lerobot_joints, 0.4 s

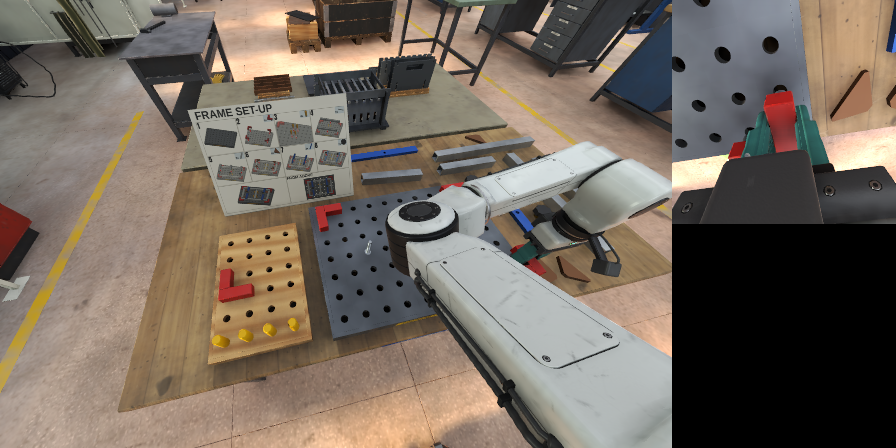R joints -10 61 85 98 -61 -98 -85, 656 -313 58, 0 0 -100, 1 -100 0, 25. Torso joints 520. Base. Head -12 55. Camera 513 180 540, 56 -12 -82, -21 -98 0
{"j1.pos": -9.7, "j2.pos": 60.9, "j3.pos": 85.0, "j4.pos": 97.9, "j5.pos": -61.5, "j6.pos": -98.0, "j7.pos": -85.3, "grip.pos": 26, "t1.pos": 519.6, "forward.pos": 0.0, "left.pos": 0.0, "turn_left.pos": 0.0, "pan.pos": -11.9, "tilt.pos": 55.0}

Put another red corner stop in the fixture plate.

{"j1.pos": -10.0, "j2.pos": 59.5, "j3.pos": 86.1, "j4.pos": 96.3, "j5.pos": -60.2, "j6.pos": -96.9, "j7.pos": -84.1, "grip.pos": 14, "t1.pos": 519.8, "forward.pos": 0.1, "left.pos": 0.2, "turn_left.pos": 0.0, "pan.pos": -11.8, "tilt.pos": 55.1}
